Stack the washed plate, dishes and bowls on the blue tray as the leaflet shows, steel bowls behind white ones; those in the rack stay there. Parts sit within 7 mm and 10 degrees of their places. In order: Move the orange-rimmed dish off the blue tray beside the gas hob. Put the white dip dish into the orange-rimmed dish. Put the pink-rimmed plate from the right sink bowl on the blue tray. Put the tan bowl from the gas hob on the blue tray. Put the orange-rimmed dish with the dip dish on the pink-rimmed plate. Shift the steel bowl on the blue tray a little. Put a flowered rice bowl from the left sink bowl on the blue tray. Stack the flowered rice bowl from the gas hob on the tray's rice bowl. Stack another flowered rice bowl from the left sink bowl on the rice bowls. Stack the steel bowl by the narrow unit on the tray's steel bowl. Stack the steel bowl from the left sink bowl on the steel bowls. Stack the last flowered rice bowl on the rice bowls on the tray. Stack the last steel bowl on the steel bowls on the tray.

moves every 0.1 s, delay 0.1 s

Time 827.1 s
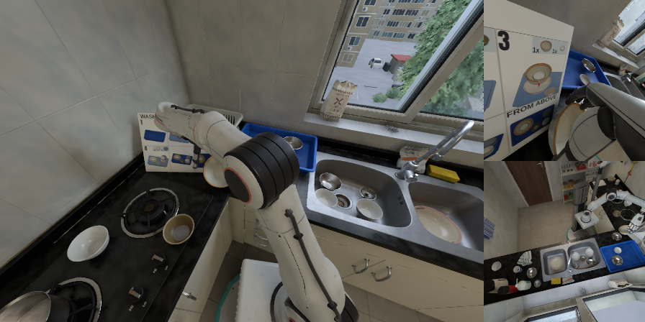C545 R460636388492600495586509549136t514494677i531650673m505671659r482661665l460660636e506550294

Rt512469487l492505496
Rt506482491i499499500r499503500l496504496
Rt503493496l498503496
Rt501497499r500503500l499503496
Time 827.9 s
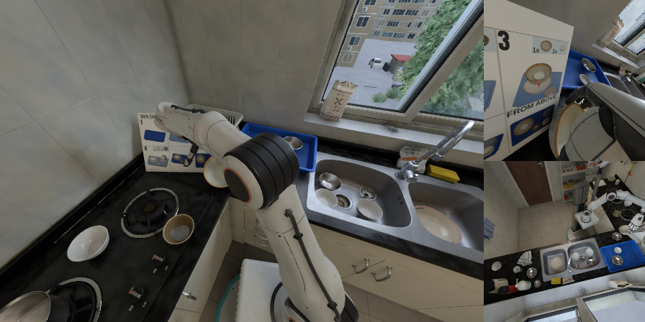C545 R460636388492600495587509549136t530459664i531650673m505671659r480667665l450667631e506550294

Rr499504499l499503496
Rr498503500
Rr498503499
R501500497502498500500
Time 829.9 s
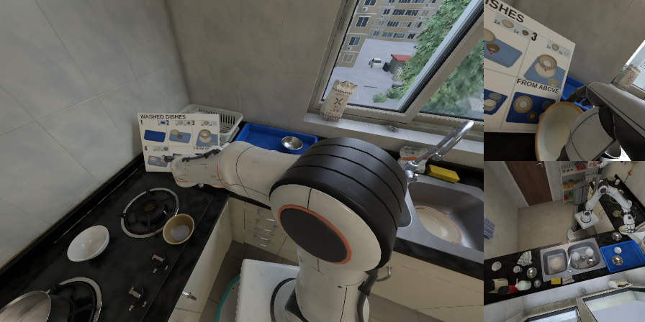C545 R467643382498595532546472584136t530457663i530651673m505671659r479676662l448671625e522536273

R505503498504495499500
hold
hold
hold
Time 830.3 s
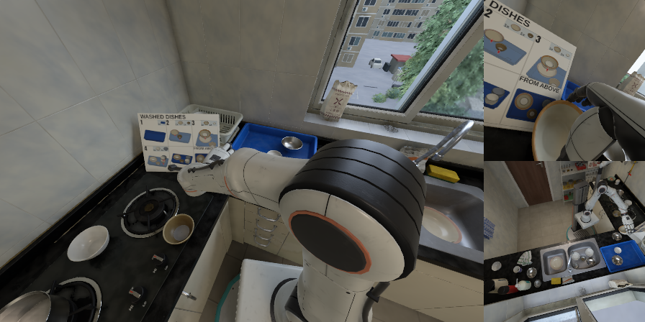C545 R469644382497593537539467586136t530457663i530651673m505671659r479676662l448671625e524535271

R503500499502498500500
R505501499505495499500
R506502498506494499500
R505503498505494499500
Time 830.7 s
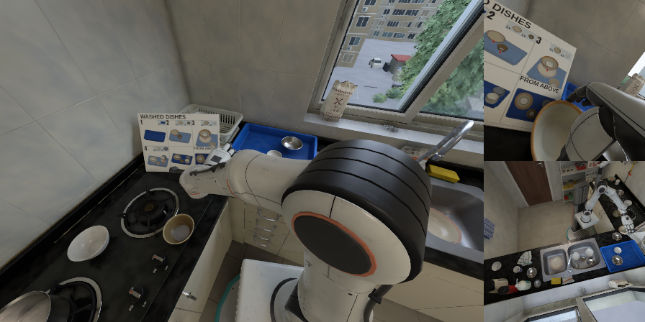C545 R470644382496591540535464586136t530457663i530651673m505671659r479676662l448671625e524535270

R504503499505495499500
R504503499504496499500
R503502499503497499500
R503501499502497500500
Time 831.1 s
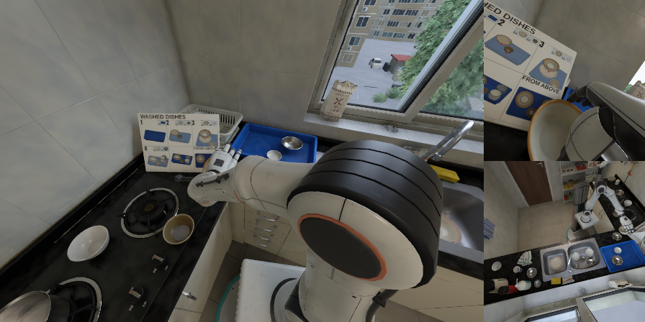C545 R471645382494588546528457586136t530457663i530651673m505671659r479676662l448671625e525535270

hold
R501500499
hold
hold
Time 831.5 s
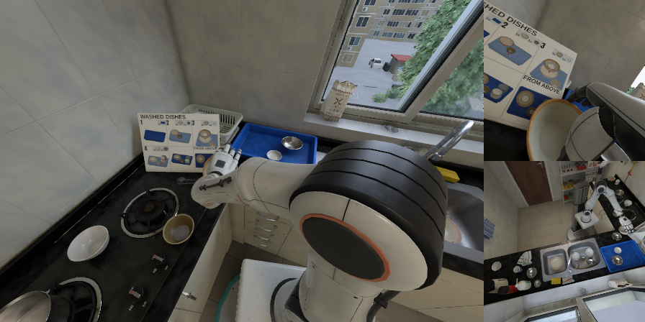C545 R471646382493588548525455586136t530457663i530651673m505671659r479676662l448671625e526535270

Rt500501500i500495503m500496505r502488506
Rt499514507r502487506
Rt498523511m499496505r500487506
Rt495518508i499494503m499494505r499486505
Rt492526509i499487504m500493505r499486505
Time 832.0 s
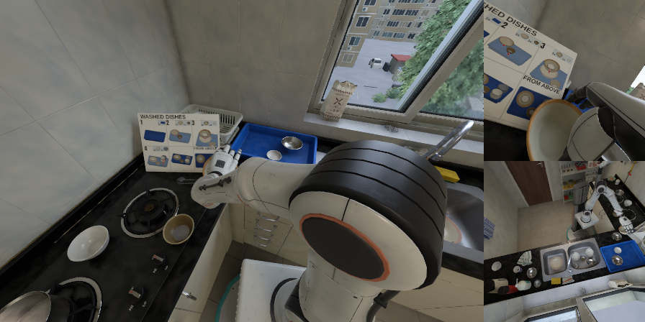C545 R471646382493588548525455586136t529466668i531652674m505667664r481663668l448671625e526535270

Rt489530509m500492504r500486504
R502500500t496530510i500485504m500490504r501486503
Rt507527509i499483504m500490503r501486503
Rt510527509i499482505m500490504
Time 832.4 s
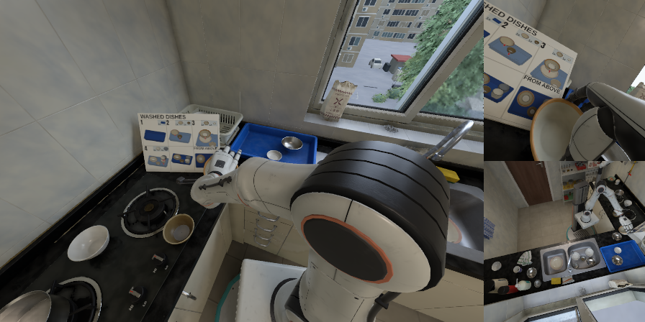C545 R471646382493588547526456586136t521471670i531656673m505658669r480650672l448671625e526535269

Rt513527509m501490503r501489503
Rt504527509m501489503r502493502
R500499500501500500500
hold
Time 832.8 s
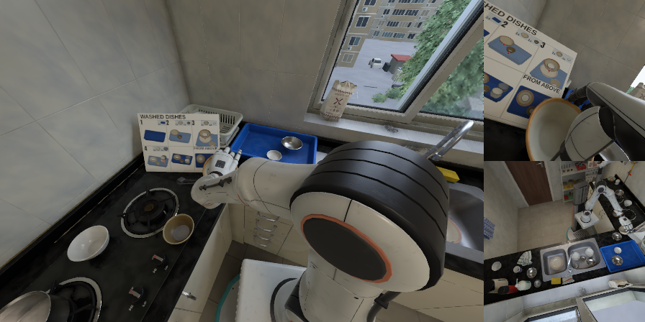C545 R472646382493588548525455586136t535470670i531654673m505651672r479643674l448671625e526535270

hold
R501497500
R501495499500501500500
R500494497497502500500
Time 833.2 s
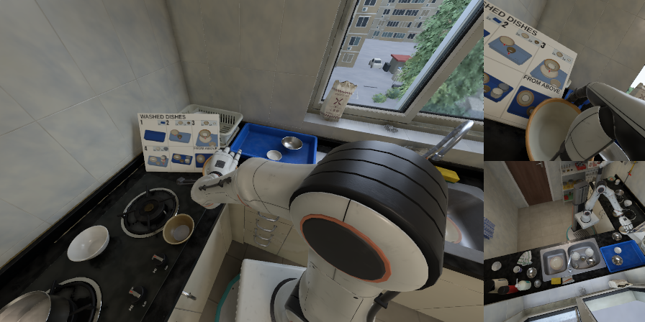C545 R471646382493588548525455586136t534470670i531654673m505651673r480644674l448671625e526535269

R499495495494503500500
R499497493491505500500t497525508
R499502491488506500500
R498503490486506501500t498505501i500492502
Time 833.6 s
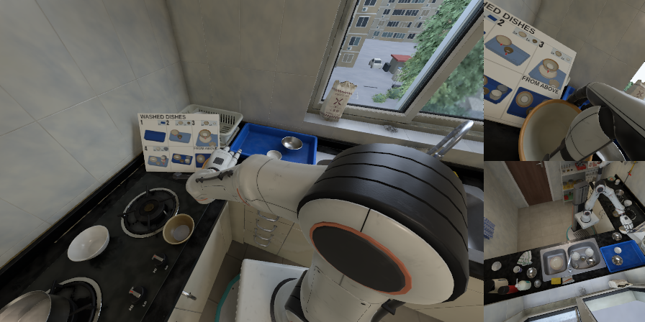C545 R471643380495591541530462588130t533493678i531645676m505644674r481640675l448671625e527534268

R498503489485507501500i500491502
R498501491488506501500t499501500i500493501
R499500495494502501500i500493501
Ri500495501
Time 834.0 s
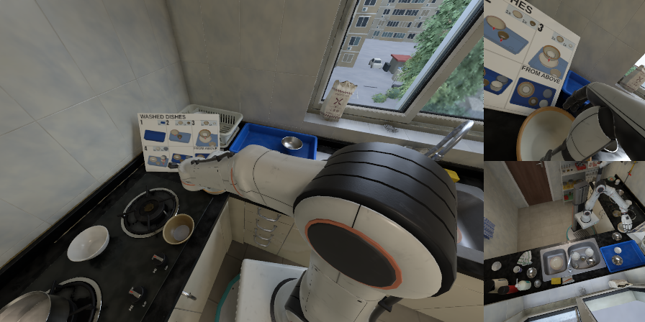C545 R470645374497597522539481590119t531498679i530635678m506643674r481639675l448671625e526534269

hold
Rt498490498i499498501m500502502r501513497
Ri499505500
Rm500503502r500512497
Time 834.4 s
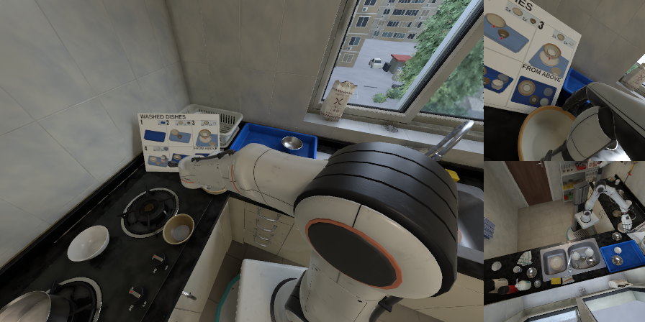C545 R470645374496598521539482590119t530497679i530630679m506643674r481642675l448671625e527534269

Ri500507499m500504501r500505498
Rt495496499i500506499m500504501
Rt492495498m500505501
Rt490494497i500504500m500504501
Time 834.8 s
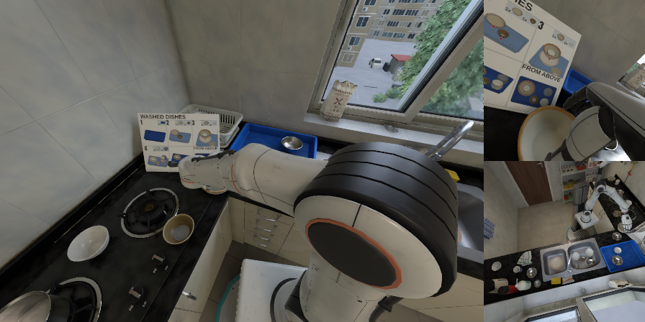C545 R470645374496598521539482590132t528490677i530638679m505648677r482654672l448671625e527534269

Rt491497498i500503500m500504501
Rt492496497i500504499
Rt496497499i500506499
Rt499503501
